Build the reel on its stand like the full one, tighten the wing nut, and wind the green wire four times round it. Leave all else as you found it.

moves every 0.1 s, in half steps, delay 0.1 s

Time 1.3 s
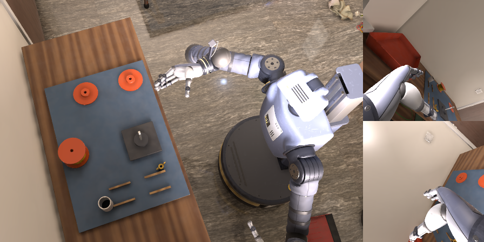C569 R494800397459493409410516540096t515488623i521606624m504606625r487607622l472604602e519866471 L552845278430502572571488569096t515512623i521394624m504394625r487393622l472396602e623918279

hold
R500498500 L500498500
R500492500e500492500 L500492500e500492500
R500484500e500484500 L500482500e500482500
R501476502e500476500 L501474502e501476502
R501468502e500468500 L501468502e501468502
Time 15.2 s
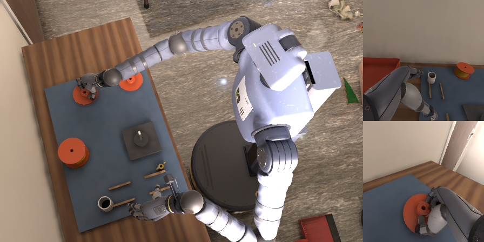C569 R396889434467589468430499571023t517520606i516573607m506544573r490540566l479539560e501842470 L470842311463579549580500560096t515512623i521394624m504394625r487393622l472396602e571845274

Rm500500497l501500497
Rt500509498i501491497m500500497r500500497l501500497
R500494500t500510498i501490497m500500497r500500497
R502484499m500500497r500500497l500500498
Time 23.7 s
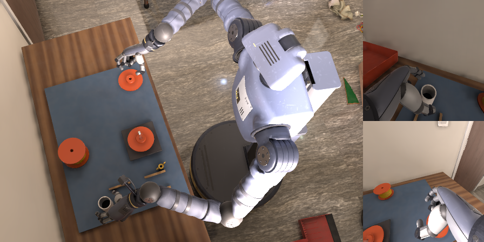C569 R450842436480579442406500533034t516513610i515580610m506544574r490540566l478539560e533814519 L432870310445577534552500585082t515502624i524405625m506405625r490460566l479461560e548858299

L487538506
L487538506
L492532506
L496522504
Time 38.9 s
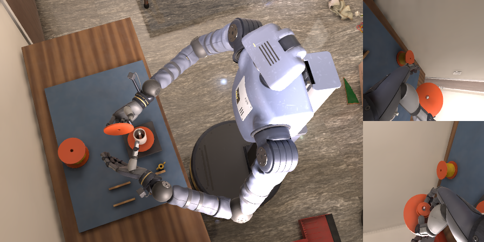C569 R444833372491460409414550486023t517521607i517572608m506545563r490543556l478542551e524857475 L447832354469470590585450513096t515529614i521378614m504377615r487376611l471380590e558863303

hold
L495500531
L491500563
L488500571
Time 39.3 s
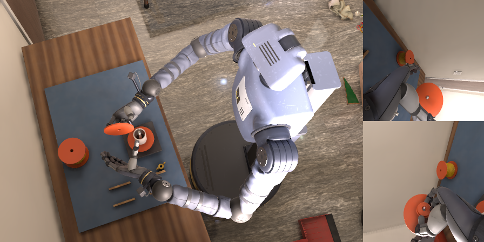C569 R444833371491460409414550486023t517521607i517572608m506545563r490543556l478542551e524857475 L446832359469470590585450513096t515529614i521378614m504377615r487376611l471380590e556864307

L489500563
L491500549
L494500534e487502515
L498500519e493498499
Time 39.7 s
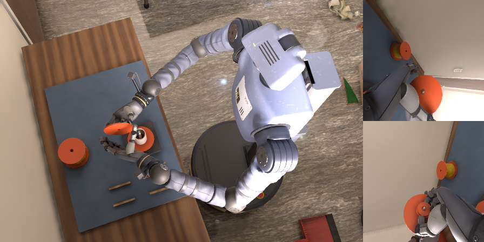C569 R444833372491460409414550486023t517521607i517572608m506545563r490543556l478542551e524857475 L444832371469470590586450513096t515529614i521378614m504377615r487376611l471380590e552865314

hold
hold
hold
Lt500495503i500506504m500506504r500506504l501505505
hold
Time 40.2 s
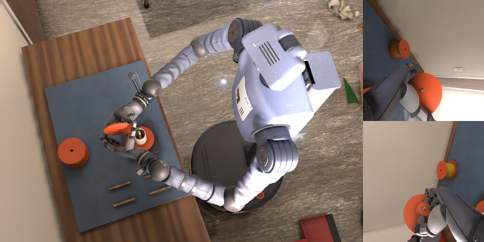C569 R444833372491460409414550486023t517521607i517572608m506545563r490543556l478542551e524857475 L444832373469471590585450513096t515528614i521378614m504378616r487377611l471381591e552865314

Li500506504m500506504r500505504l501505505
Li500505503m500506503r500505503l500505504
Li500505503m500505503r500505503l500505504
Lt500499501i500505503m500505503r500505503l500505504
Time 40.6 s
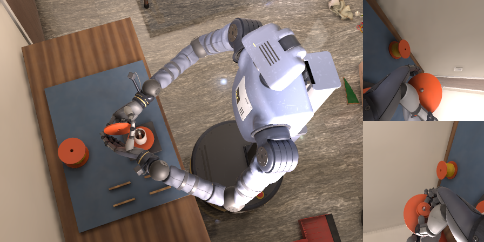C569 R444833372491460409414550486023t517521607i517572608m506545563r490543556l478542551e524857475 L444832373469471590585450513096t515524617i521386619m504386621r487385616l472389597e552865314

Lt500497502i500504503m500504503r500504503l500505503
Lt500495503i500504503m500505503r500504503l500504503
Li500505503m500505503r500505503l500506504
Lt500494503i500507503m500505502r500506503l500504503
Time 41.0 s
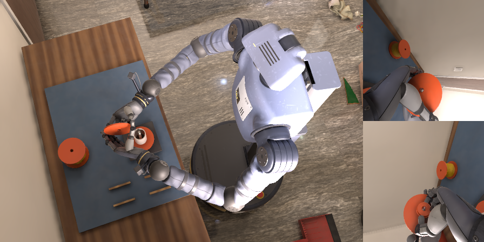C569 R444833372491460409414550486023t517521607i517572608m506545563r490543556l478542551e524857475 L444832373469471590585450513096t515519619i521390623m504392624r487390620l472394601e552865314

Lt500494503i500503501m500505501r500506502l500504503
Lt500499500m500505500r500505501l500503502
Lm500505500r500505500l500503502
Lm500505500r500504500l500501500
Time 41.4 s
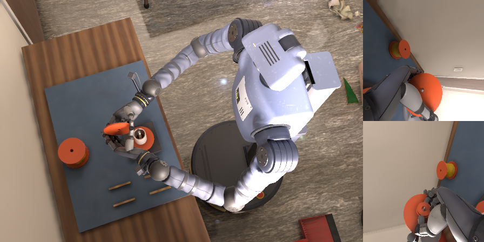C569 R444833372491460409414550486023t517521607i517572608m506545563r490543556l478542551e524857475 L444832373469471590585450513096t515518620i521392623m504397625r487397622l472399604e552865314

Li500501500m500505500r500504500l501503502
Lt500496501i500502501m500501500l500501500
Lt500490503i500505501
Lt500485505i500508503m500502501
Lt500486504i500509503m500504501l500499500
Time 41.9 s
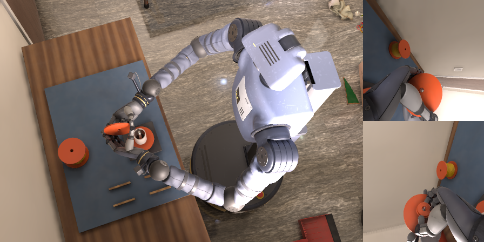C569 R444833372491460409414550486023t517521607i517572608m506545563r490543556l478542551e524857475 L444832373469471590585450513096t515516620i521392623m504398625r487400622l472401605e552865314

Lm500506501
hold
Li499510503
Lt499489502
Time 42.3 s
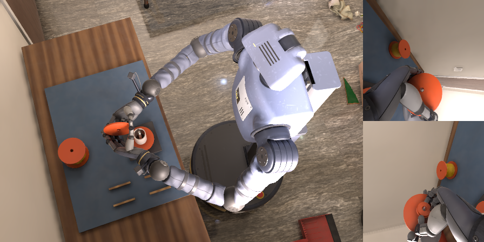C569 R444833372491460409414550486023t517521606i517572608m506545563r490543556l478542551e524857475 L444832373469471590585450513096t516514622i521392623m504398625r487400622l472400605e552865314

Rt500505499i501495499
R501498502t499500500i500499500
R500498504t500498500i500501500
R500498509t500497500i500503500
R499500516t498496500i499503499
R495500522t499495501i499505500m500499503r500499502l500499501 Li500511503r500502500
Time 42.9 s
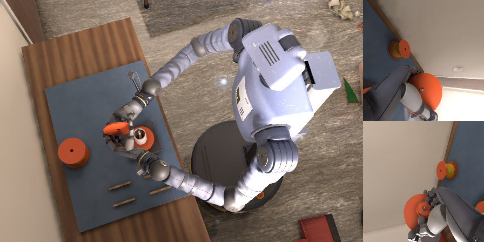C569 R444833373491460409414550486026t517519606i516575608m506545563r490543556l478542551e523856478 L444833373469471590585450513096t516514622i521391623m504398625r487400622l472400605e552865314

R493500539m500499506r501497503l501497503
R491500563503500501500t500498501i500502501r500498506l500499504
R492502573507500501500m500500506r500499504l500499503 L501498502496500500500
R496500569515500504500m500500506r500500503l500499506 L504496503488500499500
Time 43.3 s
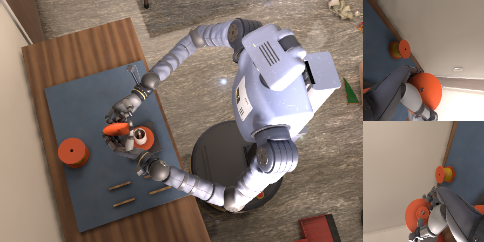C569 R442833384491461408414550487032t516515608i516579608m506544568r490540560l478540554e521845492 L443833373469471590585450514096t516514622i521392623m504398625r487401622l472400605e552865313

R502500557523500506500r500501504 L508496503479500497500t498491502i499511504r500502500
R505502547530500507500e509454549 L512496501471500495500
R508502543533502508500m500500501r500500502e511462541 L513494503465500493500
R507502541535502507500r500500502e511464537 L511492504463500494500r500499500
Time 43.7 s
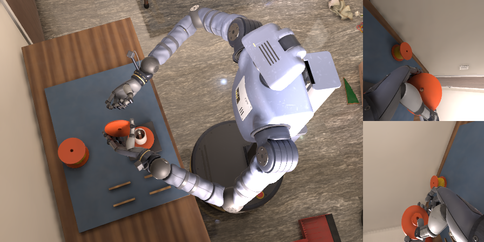C569 R443834396492479403412548497032t516515608i516579609m506544573r490541564l478539559e523835504 L445832373468489594584451523096t515514621i521391623m504399626r487402621l472400605e549864312

R505502542535500507500e510462533 L509492505463500494500
R507502541536500509500r500500501e509458531 L511492504463500494500
R509502540536500509500 L512494505463500494500m501505500r500501500
R508502538533500508500 L512494505462502496500
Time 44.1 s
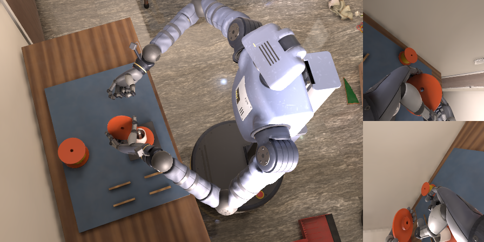C569 R444836405491506401409541510032t516515608i516579609m506544574r490541566l478539559e525826511 L448832374468517593581455536096t514515621i521392623m504399626r487401621l472400605e542860309

R508504538533500508500 L512492507464502495500
R508504538536502509500 L511494508463500494500
R508502538536502509500 L511494508463500494500
R508502538535500507500 L511496508463502494500
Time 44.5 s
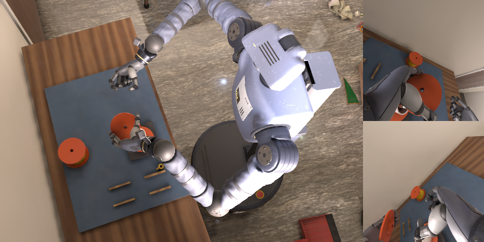C569 R446838414489531406407531521032t516515608i516579609m506544574r490541566l478539559e527818516 L450832376469544585580464548096t514515621i521392623m504399625r487402621l472400605e532854308

R508504538535500507500 L511500508463502494500t500491502
R508504538535500507500 L512508510463500494500
R510504538535500507500 L514518511463500494500
R510504538536502509500 L514526511463500494500
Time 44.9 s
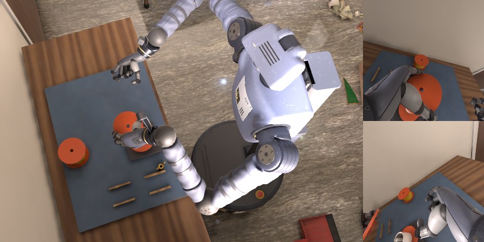C569 R448840424487554417406519528032t516515608i516579609m506544574r490541566l478539559e529811519 L453834377472567569579475556096t515515621i521392623m504399625r487402621l472400605e524848310

R509504536536502509500 L514538511463500494500
R509504536535500507500 L514548511463500494500e481486507
R507504532530500507500 L517554512463500494500e479480502
R505502524523500506500 L517560512463500494500e477476498
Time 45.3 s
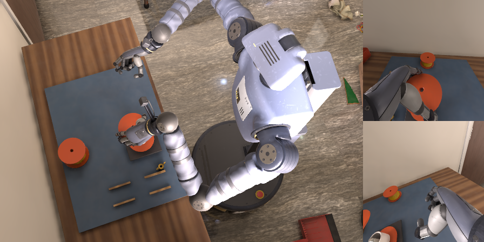C569 R450841433482573435405505532032t516515608i516579609m506544574r490541566l478539559e531806521 L456844378475585547578488562096t515515621i521392623m504399625r487402621l472400605e519844311

R503502514515500504500 L514554511468502494500e481482507
L511542508476502496500e490494512
L507526505486500498500
L505510502
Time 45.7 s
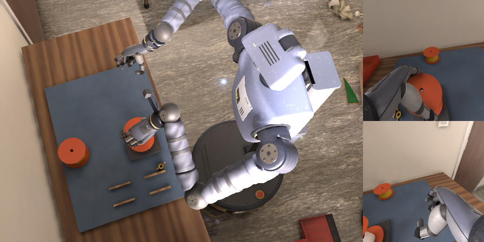C569 R450842436480579442405500532032t516515608i516579609m506544574r490541566l478539559e531806521 L459855380478594528578499563096t515515621i521392623m504399625r487402621l472400605e517842313

R502498499 L502500499497500499500
Lt501491502i499512503
hold
L500500500506500504500
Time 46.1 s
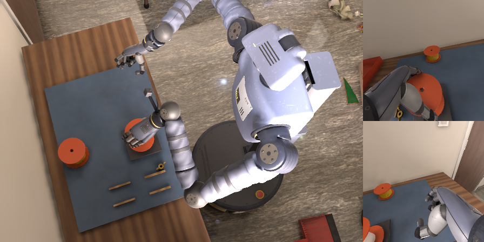C569 R450842436480579442405500532032t516515608i516579609m506544574r490541566l478539559e531806521 L460856380479594526578500563096t516515621i521392623m504399625r487402621l472400605e516842313

L502502499514500511500
L503504496517500516500
L502506495517500516500
L501510497512500512500t498491502
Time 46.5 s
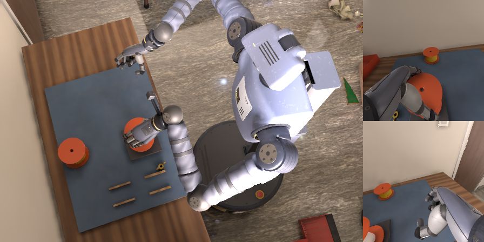C569 R450842436480579442405500532032t516515608i516579609m506544574r490541566l478539559e531806521 L459856380471589535578501563096t516515621i521393623m504399625r487402621l472400605e522846309

L500516500507500505500
L500520500
L499524498
L499526498
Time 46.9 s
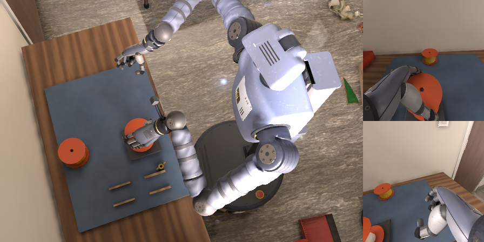C569 R450842436480579442405500532032t516515608i516579609m506544574r490541566l478539559e531806521 L459860380468586539578501563096t516515621i521393623m504400625r487402621l472400605e525848307

L499522498e505502493
L499522498
L500524496
L498516496
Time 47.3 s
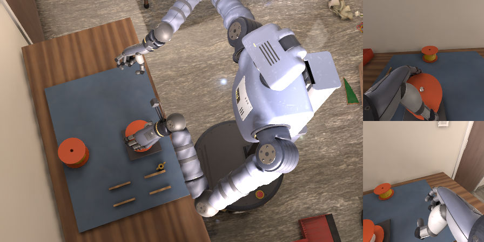C569 R450842436480579442405500532032t516515608i516579609m506544574r490541566l478539559e531806521 L459865380468586539578501563096t516515621i521393623m504400625r487402621l472400605e527849306

L499508498
hold
hold
Lt497493502i500508503m500502501
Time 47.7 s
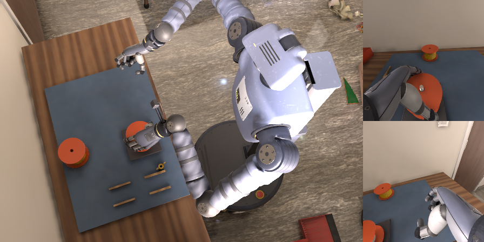C569 R450842436480579442405500532032t516515608i516579609m506544574r490541566l478539559e531806521 L459866380468586539578500563096t516515621i521392623m504400625r487402621l472400605e527849306

Lt499498500i500503501m500501500
Lt500501500i500500499m500499500r500499500l500499500
Lt500502499i500498499m500498500r500497500l500498499
Lt500502499i500496498m500496500r500496500l500497498
R500500500 Lt499503498i500495497m500495500r500495500l500496498
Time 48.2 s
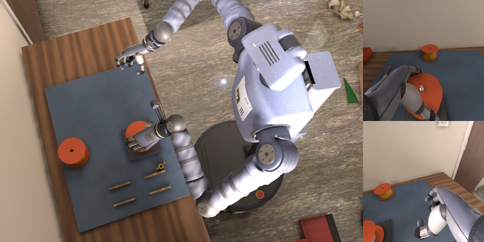C569 R450842436480579442405500532032t516515608i516579609m506544574r490541566l478539559e531806521 L459866380468586539578500563096t517519620i521390622m504398626r487399622l472400604e527849306

Lt499508494i500488492m500484492r500481492l500485490
Lt498515488i500485489m500481489r500479489l499481485
Lt497510493i500489492
Lt499505496m500489493r500491494
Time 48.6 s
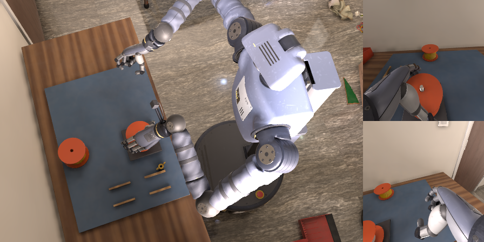C569 R450842436480579442405500532032t516515608i516579609m506544574r490541566l478539559e531806521 L459867380468586539578501563096t515532611i521376612m504379616r487379612l472385594e527849306

Lr500495496
hold
L499496498l499496496
L503484496
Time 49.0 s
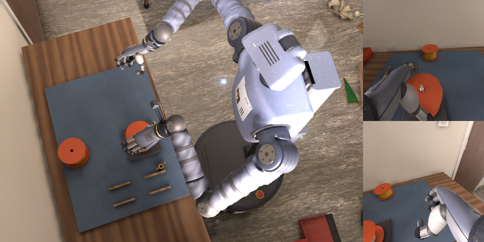C569 R450842436480579442405500532032t516515608i516579609m506544574r490541566l478539559e531806521 L459866380468586539578501563096t515532611i521375611m504374613r487374608l472383592e527849306

L505468493
L509448491l499497497
L510434488e479478495
L509440491e479478495
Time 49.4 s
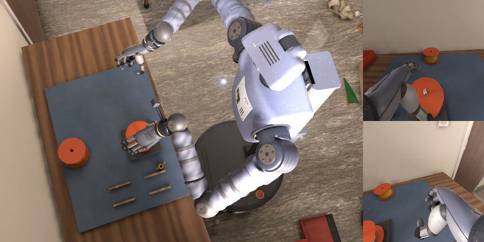C569 R450842436480579442405500532032t516515608i516579609m506544574r490541566l478539559e531806521 L461856378468586539578501563096t515532611i521375611m504374613r487374608l471379588e524846306

L505458493
L503480496500500500500i500499500
hold
hold
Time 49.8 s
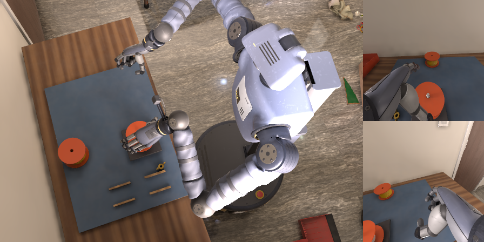C569 R450842436480579442405500532032t516515608i516579609m506544574r490541566l478539559e531806521 L462850377468586539578501563096t515532611i521374611m504374613r487374608l470378587e522844305

hold
Lt500498501i499503502m500508502r500501501
Lt501493506i497509507m499538504r500519507l500507507
Lt501487509i495515510m501569486r501565499l503540519
Lt500483510i495517510m502568468r502579473l507573503
Lt500486507m502544463r502562455l508573469
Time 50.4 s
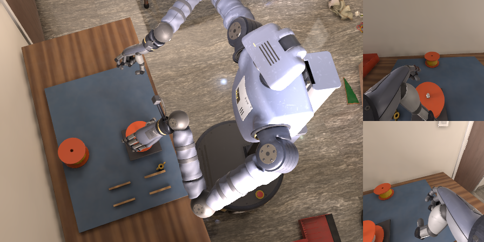C569 R450842436480579442405500532032t516515608i516579609m506544574r490541566l478539559e531806521 L462850377468586539578501563092t516521619i517388621m505439602r488434608l473418606e522844305

Lm501516476r502526462l505544456
Ll502512470
Lt500499500m500502494
L502498499t500491501i500504501r500500495l501499495
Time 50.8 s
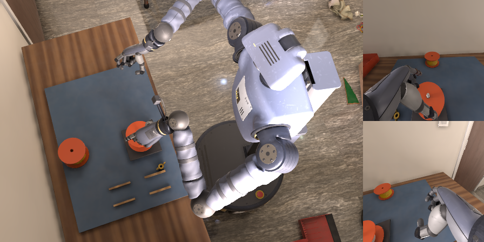C569 R450842436480579442405500532032t516515608i516579609m506544574r490541566l478539559e531806521 L462850377468586539578501563072t516512623i515394624m506456578r490460571l478462563e522844305

L505496493496506500500t500483502i500512502
L509494487493514499500t499483501i499513501
L514492479487520497500t499486500i499514500
L518490473484526495500t500488500i500512500
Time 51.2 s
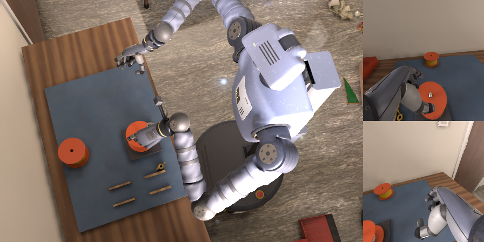C569 R450842436480579442405500532032t516515608i516579609m506544574r490541566l478539559e531806521 L464849374472589537583503555046t515494624i515409625m506457575r490460566l479461560e523842301

L522490471484528495500t500486500i500513500
L522492471482528495500t500492500i500513500
L522496471482530495500i500512500
L522504473484530495500t500498500i500505500e515472453
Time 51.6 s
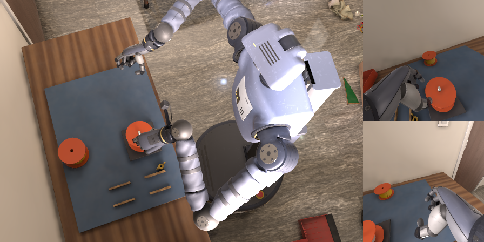C569 R450842436480579442405500532032t516515608i516579609m506544574r490541566l478539559e531806521 L469848367483594529594506535027t515483624i515424625m506457575r490460566l479461560e525837292

L522514471482528495500i500504500
L520520472482528495500t500497500
L522530473484528495500t500499500i500502500
L522538473485530496500t501494499i501507499m500500498r500500498l500500499
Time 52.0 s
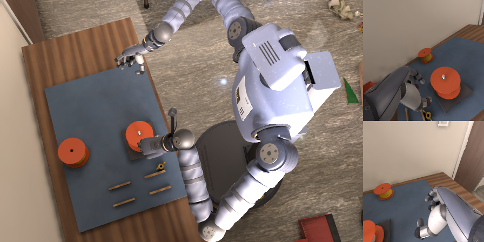C569 R450842436480579442405500532032t516515608i516579609m506544574r490541566l478539559e531806521 L474852361491598519599506513023t515480624i515427625m506457575r490460566l479461560e530833282

L522548473483530497500t500498500i500502500m500499500r500500499l500501500
L522554471482528495500t500493499i500506499m500500499r500499499l500500499
L522556471482528495500t499501500i499497500m500500501r500500501l500500501
L521554474484528495500
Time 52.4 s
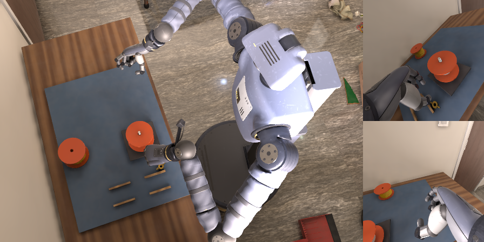C569 R450842436480579442405500532032t516515608i516579609m506544574r490541566l478539559e531806521 L479864354497600507599503490016t515475624i515432625m506457573r490460565l478461559e538831275

L517544480487522495500r500500501
L513532485490516498500
L507518492
hold
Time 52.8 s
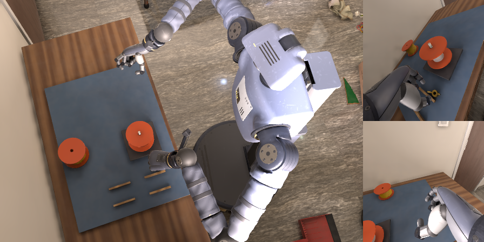C569 R450842436480579442405500532032t516515608i516579609m506544574r490541566l478539559e531806521 L482871351500600500597500477021t515478624i515428625m506457574r490460566l478461560e541830272

hold
hold
L499522498500502500500
L499544498e507508501
L499548498500502500500
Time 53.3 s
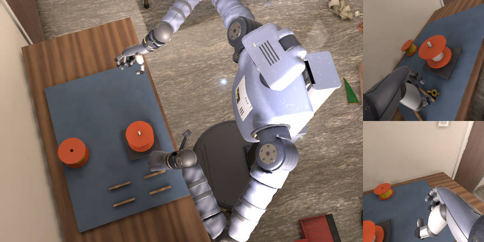C569 R450842436480579442405500532032t516515608i516579609m506544574r490541566l478539559e531806521 L482875350500600500597500476021t515478624i515428625m506457574r490460566l478461560e542831272

L499540498
L500532500
L500524500
L500520500
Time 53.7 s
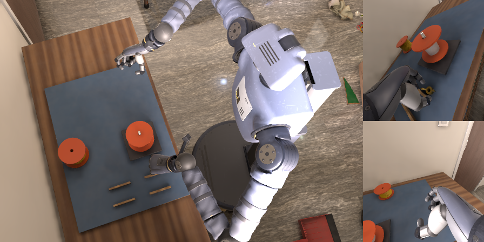C569 R450842436480579442405500532032t516515608i516579609m506544574r490541566l478539559e531806521 L482883350500600500597500476021t515478624i515428625m506457574r490460566l478461560e544834272

L500518500
L500512500
hold
Lt500499500
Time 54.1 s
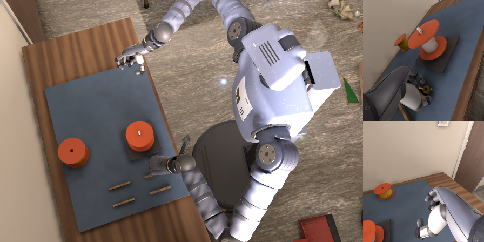C569 R450842436480579442405500532032t516515608i516579609m506544574r490541566l478539559e531806521 L482886350500600500597500476021t515479624i515428625m506457574r490460566l478461560e545835273

Lt501494500i501504500m500500499r500500499l501500499
Lt501490499i501508499m500500497r500500497l501500497
Lt501489498i501510498
L500500500t501489498i501509498m500500497r500500497l501500497
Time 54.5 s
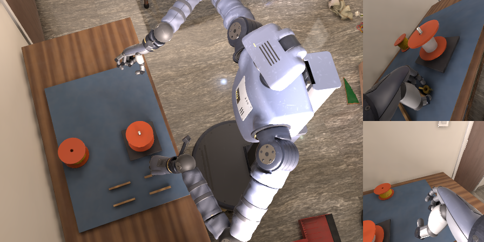C569 R450842436480579442405500532032t516515608i516579609m506544574r490541566l478539559e531806521 L482886350500600500597500476011t516472624i516435624m506457572r490460564l479461558e545835273

L500494500t500492498i501507499m500500497r500500497l501499497
L500484500t499497500i500502500m500500497
L497468504t500499500i500501500m500500497r500500497l500500498
L493456508t500498500i500502500m500500497r500500497l500500498
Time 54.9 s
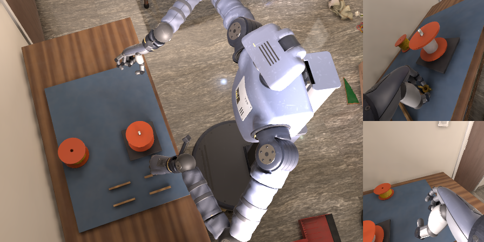C569 R450842436480579442405500532032t516515608i516579609m506544574r490541566l478539559e531806521 L482883350500600500597500476009t515470623i516436624m506457568r490460561l479460555e544834273

L485440519t501497500i500503500r500499498
L480428528m500499498l500499499e451482518
L476422532t500496499i500504499e442478522
L473420536t500495499i500505499r500498499
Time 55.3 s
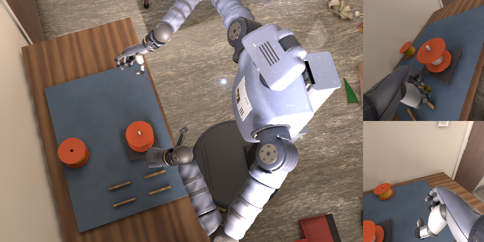C569 R450842436480579442405500532032t516515608i516579609m506544574r490541566l478539559e531806521 L477868356500600500597500476009t516470624i516436625m506456565r490459559l479460553e534830276

L472422538
L469430542
L460454551
L453478559
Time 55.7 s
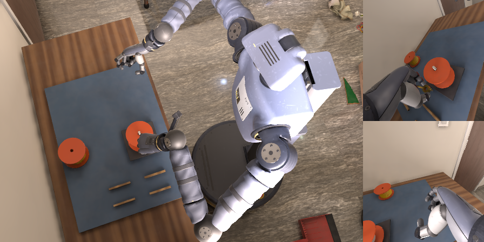C569 R450842436480579442405500532032t516515608i516579609m506544574r490541566l478539559e531806521 L470853365500600500597500476009t515470624i515436625m506456565r490458558l479459553e521827286

L454498561
L460508554
L471508537t501493498i501507498l500499499e477496534
L484506521t501492498i501508498m500499499r499500499
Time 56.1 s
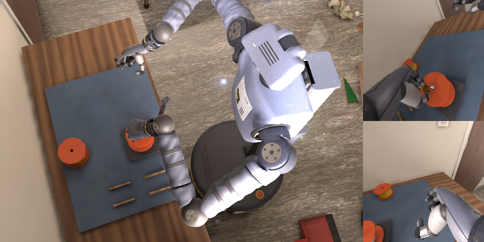C569 R450842436480579442405500532032t516515608i516579609m506544574r490541566l478539559e531806521 L461854377500600500597500476009t515470624i515436625m506456565r490458558l478459553e513827297

L494504510i501509498m500499498r499499498l500499498
L497502504
Lt501492498
hold
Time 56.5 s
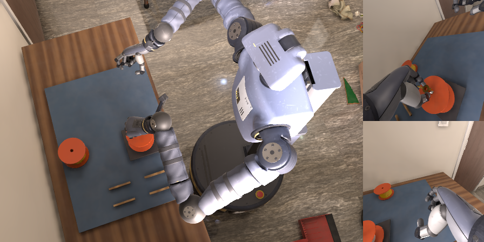C569 R450842436480579442405500532032t516515608i516579609m506544574r490541566l478539559e531806521 L460855378500600500597500476009t516469624i515437625m506455563r489457556l478458551e512827299

hold
L500506496
L499514494
L500516496
L500516500500504500500
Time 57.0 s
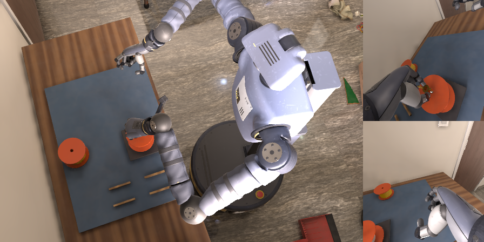C569 R450842436480579442405500532032t516515608i516579609m506544574r490541566l478539559e531806521 L460857377500600500597500476008t515469624i515437625m506455563r489457556l478458551e513828298

L501516502500516500500
L500516500500526500500t502490498i502510497
L497512499500532500500
L497510499500534500500i501509497
